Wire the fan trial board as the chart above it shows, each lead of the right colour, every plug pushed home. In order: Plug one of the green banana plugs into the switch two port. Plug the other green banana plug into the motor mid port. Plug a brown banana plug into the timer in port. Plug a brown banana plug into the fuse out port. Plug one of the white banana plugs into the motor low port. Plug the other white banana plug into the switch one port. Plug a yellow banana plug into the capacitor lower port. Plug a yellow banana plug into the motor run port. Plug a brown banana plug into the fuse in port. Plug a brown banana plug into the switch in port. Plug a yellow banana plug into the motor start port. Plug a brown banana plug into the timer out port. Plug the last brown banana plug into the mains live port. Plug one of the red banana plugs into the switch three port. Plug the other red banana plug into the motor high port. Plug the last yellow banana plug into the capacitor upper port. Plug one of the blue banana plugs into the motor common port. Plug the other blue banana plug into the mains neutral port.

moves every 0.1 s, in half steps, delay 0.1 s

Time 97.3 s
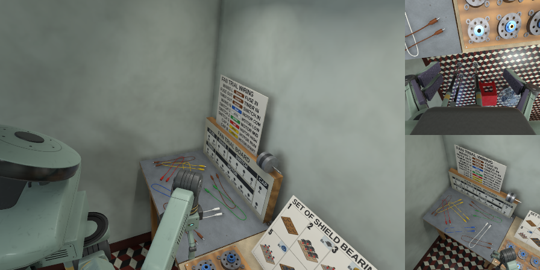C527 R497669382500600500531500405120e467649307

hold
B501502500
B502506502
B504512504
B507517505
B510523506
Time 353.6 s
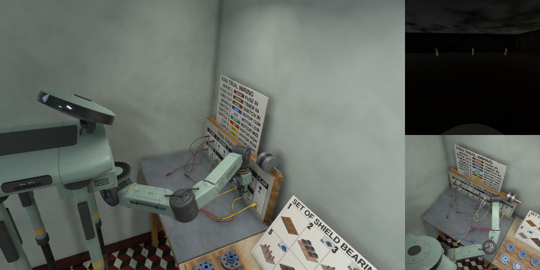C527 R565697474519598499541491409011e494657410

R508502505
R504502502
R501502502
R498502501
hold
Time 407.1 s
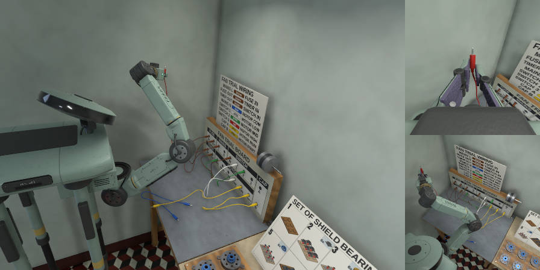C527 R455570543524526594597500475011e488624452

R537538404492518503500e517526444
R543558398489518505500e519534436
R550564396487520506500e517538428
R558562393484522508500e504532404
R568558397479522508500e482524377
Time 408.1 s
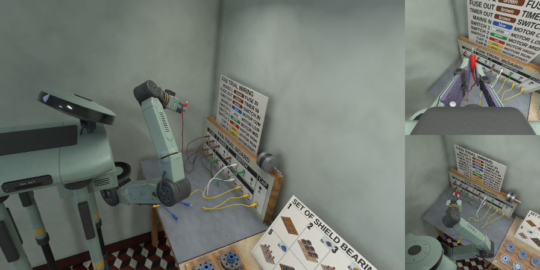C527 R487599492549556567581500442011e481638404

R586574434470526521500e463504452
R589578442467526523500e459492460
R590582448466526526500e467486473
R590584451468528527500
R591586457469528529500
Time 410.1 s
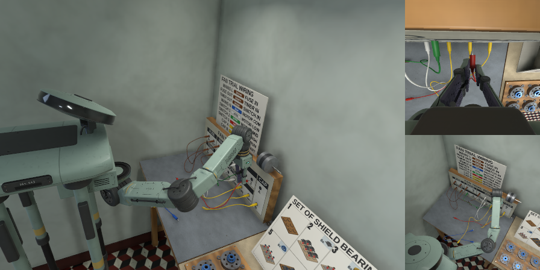C527 R559671471515599498542492410011e492648413

hold
hold
R504502502501500494500
R507502503504500491500
R509500504504500491500
R509500504
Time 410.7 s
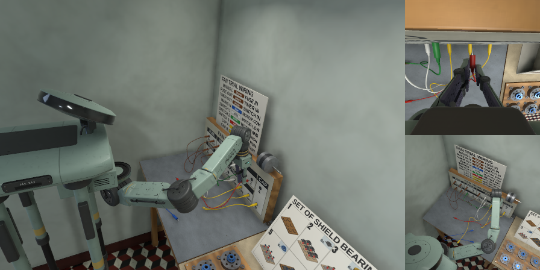C527 R560672471519598499542491410011e492649412

R509502504
R510500505
R510500505
R510500505
R510500505
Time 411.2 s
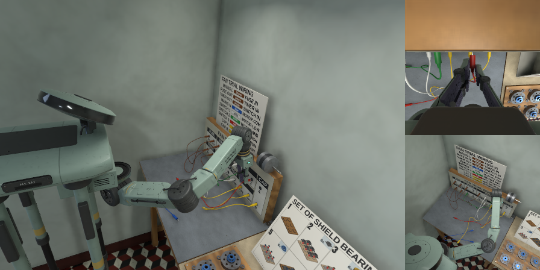C527 R562672473520598500542491410011e493649414

R512500504
R512500504
R513500506
R516500507
R516500507
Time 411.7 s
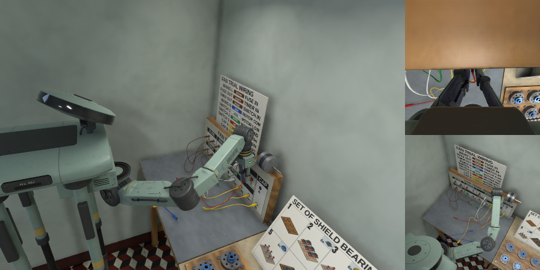C527 R565671474520598500542491410011e494648416

R513500506
hold
R509500504
R506500501
R503500501
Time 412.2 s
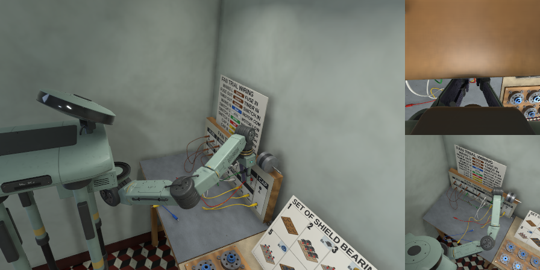C527 R565671474519598499542491410011e494648417

R500500500
R500500500
hold
hold
R500500500500500500515
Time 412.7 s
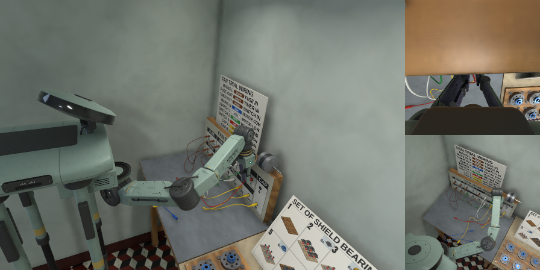C527 R565672474520598500542491410011e493649416

hold
hold
hold
hold
hold
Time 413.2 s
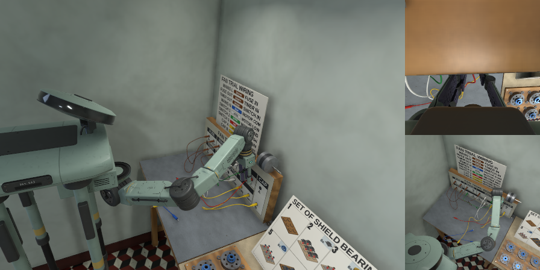C527 R565672474520598500542491410026e493649416

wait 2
R489486497500498500515
R473472498500496500500
R446460508501488502500
R422464523501478502500
R405484540502466503500
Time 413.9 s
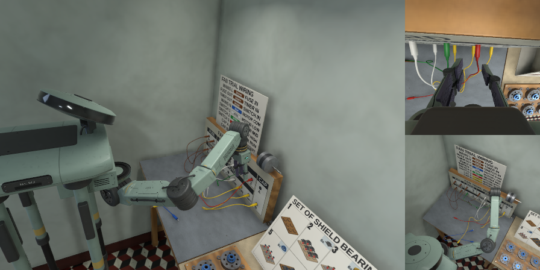C527 R557666475520598502547492412041e491646414

R396508556500458504500
R395524563500456507500
R394530564500454507500e500510493
R394534564501454506500e497500495
R394536564501454506500e504506502
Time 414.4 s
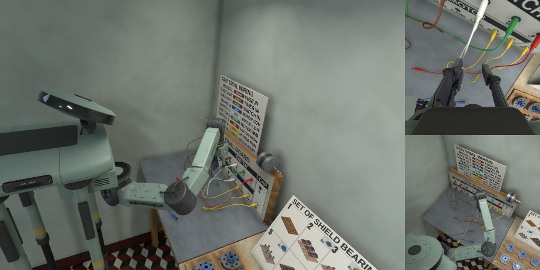C527 R529669490515598509577494437041e490648409

R395536563500454507500
R395538566500452507500
R393536567500452507500
R395536566500454507500
R395536566499454506500
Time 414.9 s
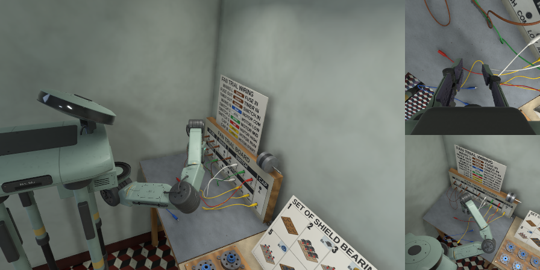C527 R499679508505599513597498478041e495652416

R402538561499456506500e525510560
R422546549500466504500e521514548
R447552533499478503500e517520534
R471548518499486503500e512522519
R488536507
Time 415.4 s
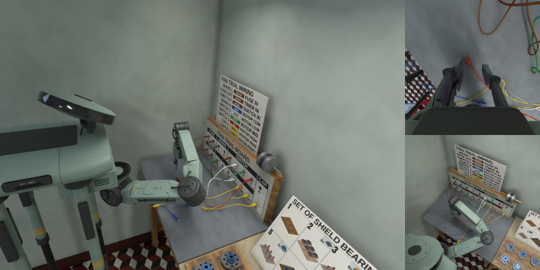C527 R481690519500599512600500504041e500655427

R497518502
hold
R500500500
hold
R501502497500498500500
R501508490500492500500
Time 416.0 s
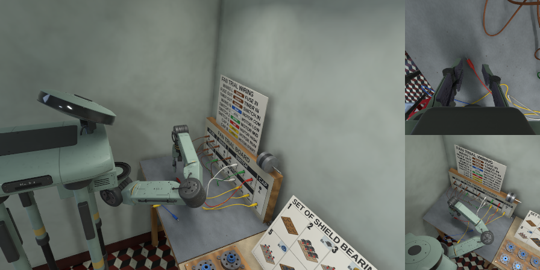C527 R480694520499599512600500506041e500657427

R502516480500484500500
R501530476500480500500e503542479
R502544477500482500500e514592496
R500554486500488500500e516610507
R500556496e509584506
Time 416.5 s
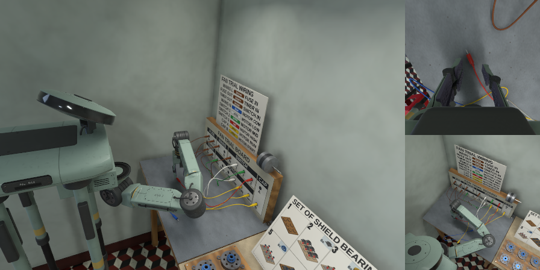C527 R481703514497599512598500520041e502675425

R500544500
R500532500e500530500
R500520500e500524504
R498510501
R500504500
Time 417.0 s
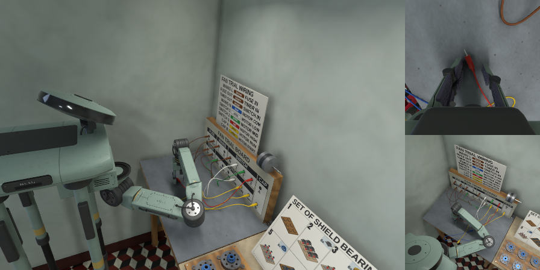C527 R481711514497599512598500521041e503682425

hold
hold
R500502500500500500460
hold
hold
hold
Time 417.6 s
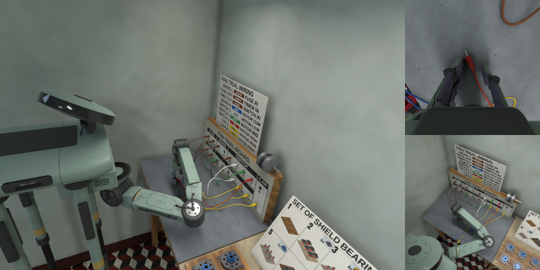C527 R481711514497599512598501520032e503683425

hold
hold
R500500500
hold
hold
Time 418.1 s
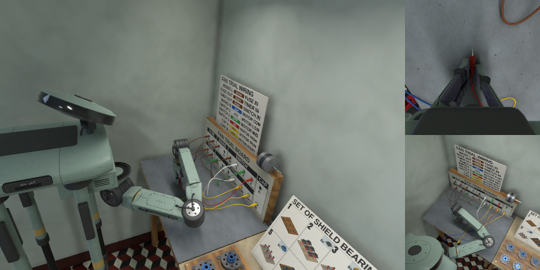C527 R481711514497599512598500520011e503683425

hold
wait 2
R500482500
R500462500500502500500
R508434502500510500500e498430497
R520414506500522500500e496414500
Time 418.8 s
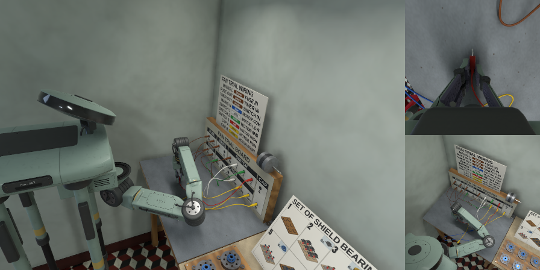C527 R481706514497599512598500519011e503676425

R548408517502542499500e495420510
R571420527501558502500e485406507
R588424532501568502500e479396508
R590426531502572499500
R591430533502572496500
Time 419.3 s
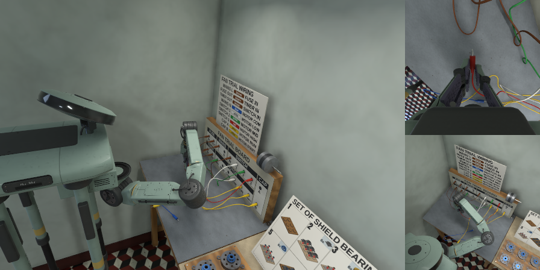C527 R497683520502599512596501472011e499652429

R592432535501574497500
R592434535501574497500e492452559
R594446533501574497500e495464564
R588490532501566497500
R572538528500550496500
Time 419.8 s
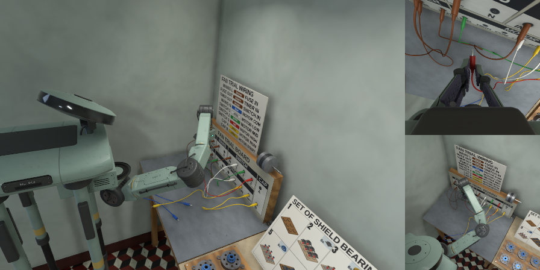C527 R520667528509599509563501422011e497641441

R547584518500528496500
R523608507501510497500
R508608502
R504590502
R504564502
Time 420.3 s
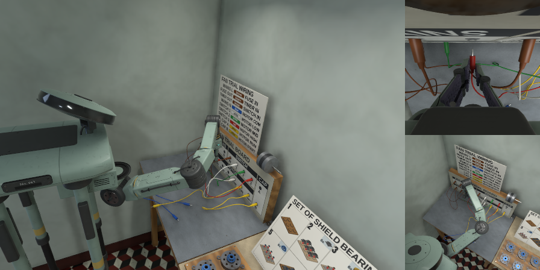C527 R531689533513599506542500409011e502650444

R503544501
R500522500
hold
hold
hold
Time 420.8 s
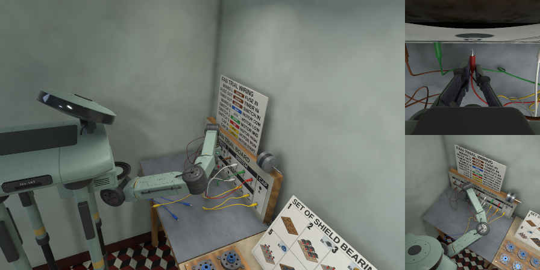C527 R531696533513599506542500409011e502653443

R503500501
R506498501499500503500
R509498504
R510500505
R510500505
R510500505500500500500
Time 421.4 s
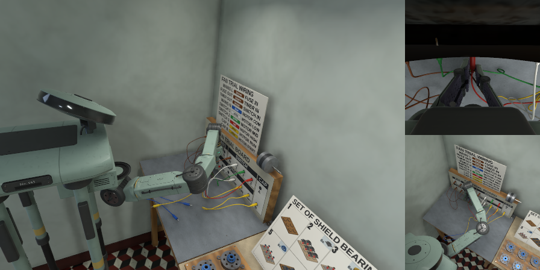C527 R533696534512599506542500409011e503654445

R510500505
R509502504501500497500
R509502504503500493500
R510502505504500491500
R510500505504500491500
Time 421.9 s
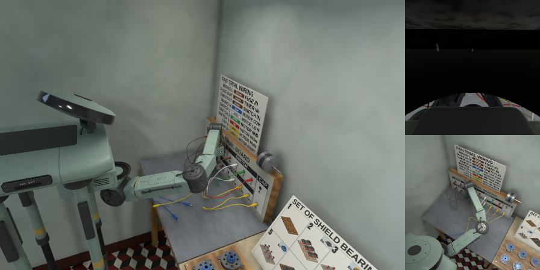C527 R535697535514599507542500409011e503654445

R513500506505500492500
R516498507
R518498506
R515500505
R513500506
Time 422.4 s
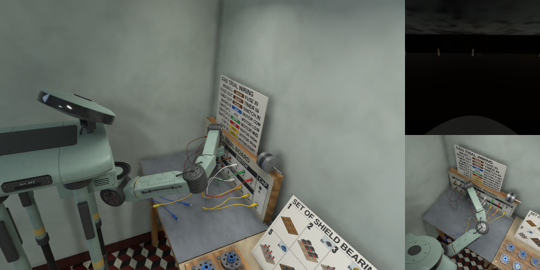C527 R537697535516598508543500410011e503654445

R512500504
R508500502
R506500501
R500500500
hold
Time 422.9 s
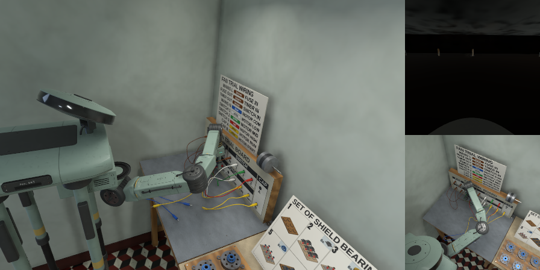C527 R537697535517598508543500410011e503654445

R500500500
hold
hold
R500500500500500500515
hold
hold
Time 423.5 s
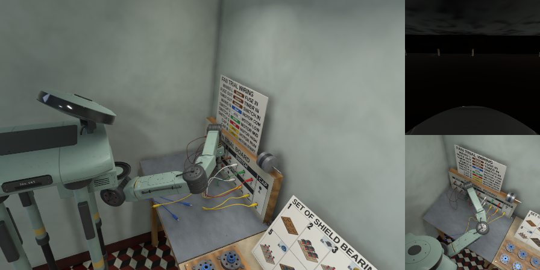C527 R537697535518598508542500409012e503654444

hold
hold
hold
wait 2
R499484498
R499466498
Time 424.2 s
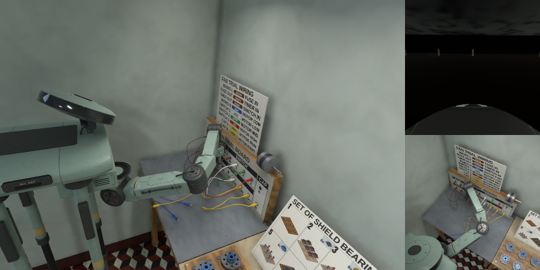C527 R537696535518598508542500409026e503654444

R496438498
R494416499
R492396498
R487392494500502500500
R464402484500512500500
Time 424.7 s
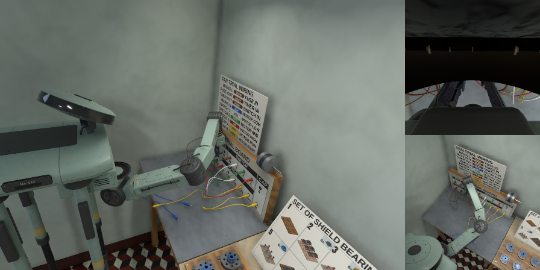C527 R535676535518598509542500409026e500645447

R445420476499524498500
R437448471499530498500
R440472471500528500500
R452486476498522501500
R470494486498516501500
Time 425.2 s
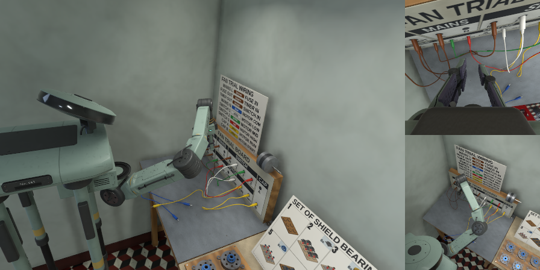C527 R521660528520598505522500402026e494633443

R485500495
hold
R499500498
hold
hold
B496494500
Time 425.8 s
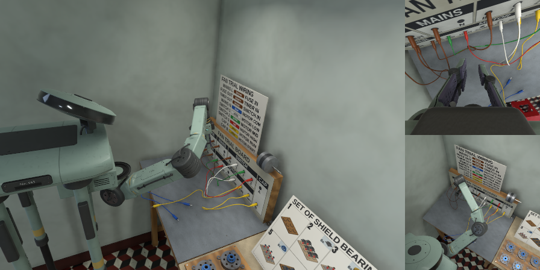C527 R518659527520598503517500402026e492632441

B488485500
B481476500
B476470501
B475468501
B477471501
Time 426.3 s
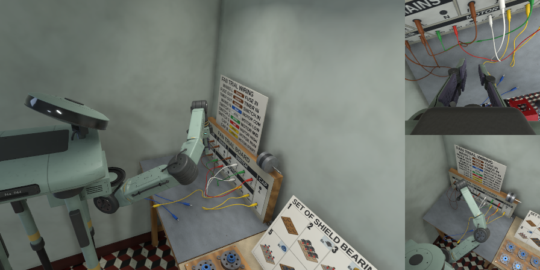C527 R514659512520598503517500402026e489632427

B482477500
B490487500
hold
hold
hold
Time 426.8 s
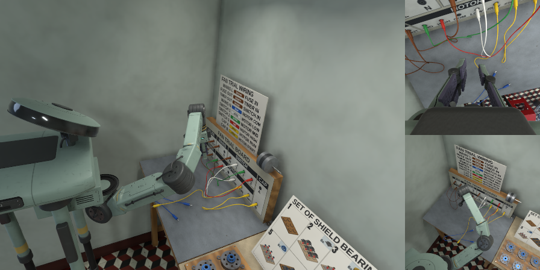C527 R513659504520598503518500402026e487632418

hold
hold
hold
R493502497500508500515
R486506490500520500500
R475512483501538502500
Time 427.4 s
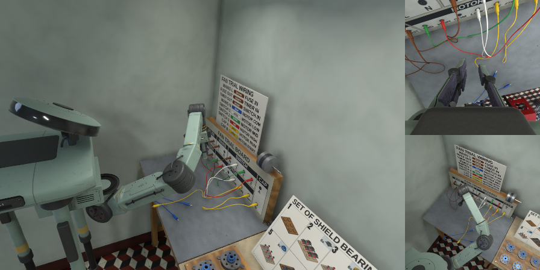C527 R512660504520598502513500401029e487631418

R465516477499552503500e502506492
R456520471499564503500e502506492
R452522469499572503500e492492484
R450522465499576503500e491490482
R448522466501576502500e499504484
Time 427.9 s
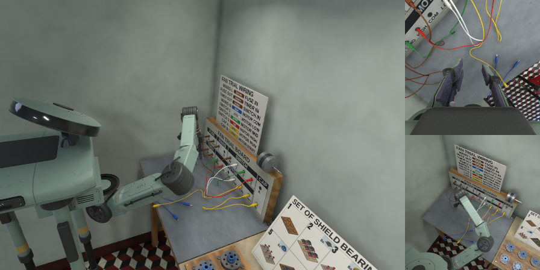C527 R501665497517598492460500409041e485630414

R450524465502576503500
R451522467502576503500e496500479
R451520467501576502500e498504478
R448522466501576502500e503514475
R450524465502576503500e499514468
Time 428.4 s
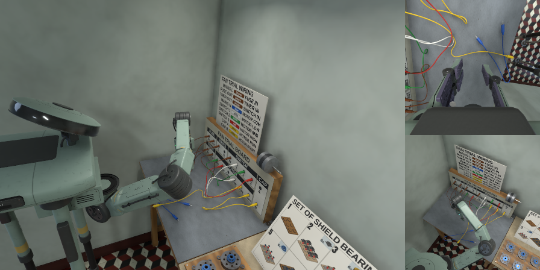C527 R487671487508599485410501457041e485631408

R452522464502576503500e490504461
R452522464501576502500e492508460
R449522463501576502500e499520461
R450522465503574501500e494520457
R450522465503576501500e489518452
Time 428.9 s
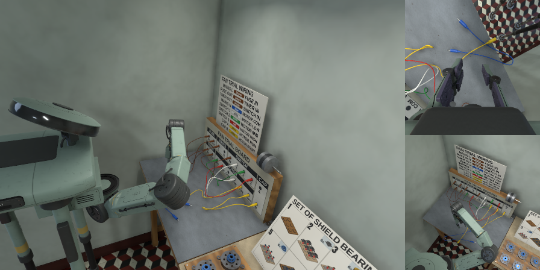C527 R475676479498599485402500518041e483634399

R449522463502576499500e483512450
R451524462500576500500e482514448
R451526462501576502500e478516445
R453532466503572501500e481524446
R461540472502556499500e489528460
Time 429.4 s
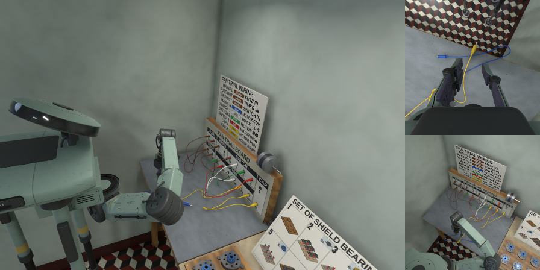C527 R460684468490599493442500582041e477639383

R471548480500542500500e490522469
R484544489498526501500
R494532494
R499516498500502500500
hold
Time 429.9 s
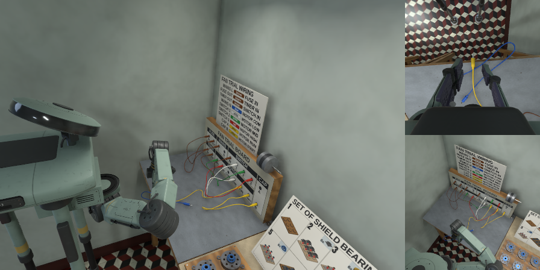C527 R455694464489599495466500594041e476642378

hold
hold
hold
R509508504502500496479
R519518507503500493500
R522534510505498492500
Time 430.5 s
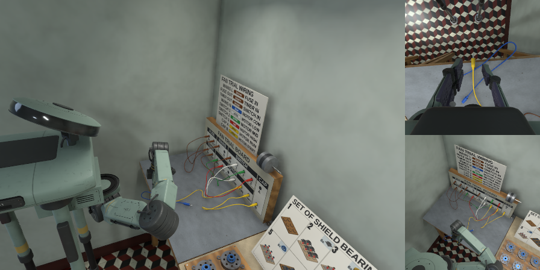C527 R456695465491599496466500594037e476642378

R521546511505498492500
R513554506
R503554501501500497500
R500544500
R500528500
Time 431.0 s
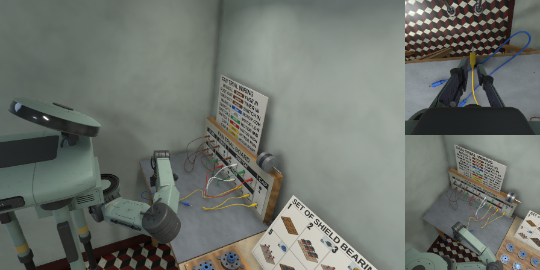C527 R460707466494600498465500594020e478646378

R500516500
R500508500
hold
hold
R500504500500500500480
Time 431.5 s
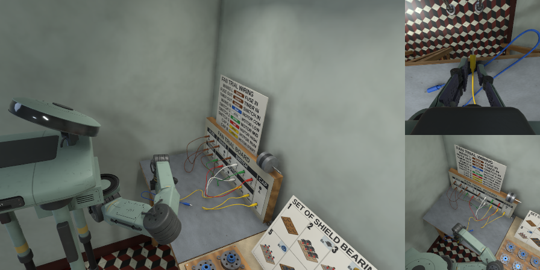C527 R460711466495600498465500594020e478646378

hold
hold
hold
hold
hold
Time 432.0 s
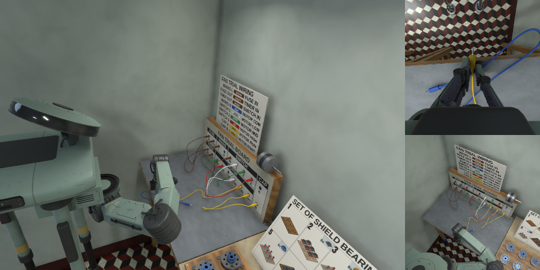C527 R460711466496600498465500594011e478646378

hold
hold
R498486501501498502500
R502464499501494502500
R518438496502480503500
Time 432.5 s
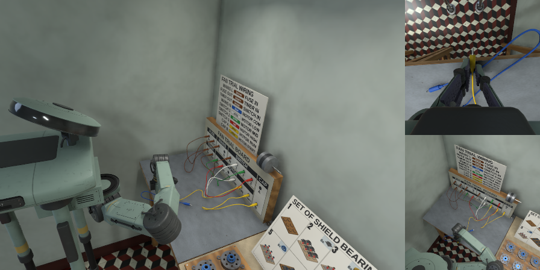C527 R460709466495600499464500593011e478646378

R538422493502462503500e506522491
R561428492503440505500
R577444492504426507500e518532506
R587460493501420506500e507502507
R590466493502418503500e500480512
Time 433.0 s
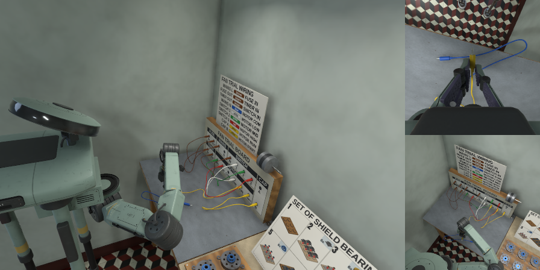C527 R472693464492600499431495572010e480652377

R590470493501418502500e502474518
R588472494501420502500e505474523
R590474493498418501500e510480527
R588474494497418499500e507474531
R590474493499416498500e510482531
